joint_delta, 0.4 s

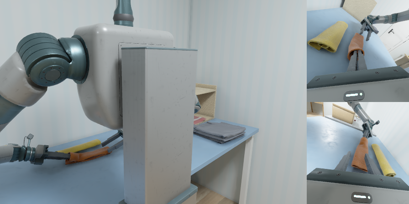R joints 18 53 -54 91 -42 47 -120, 466 -179 45, 10 95 -31, 98 -4 20, 56. L joints 38 32 -69 75 -50 57 -57, 514 19 37, -20 -92 -33, -75 -7 66, 5. Torso joints 831. Base. Camera -522 437 563, 69 -69 -22, -71 -71 1

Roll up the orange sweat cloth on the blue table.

R495489503476502512484500 L500500500500500500501499 B500500500
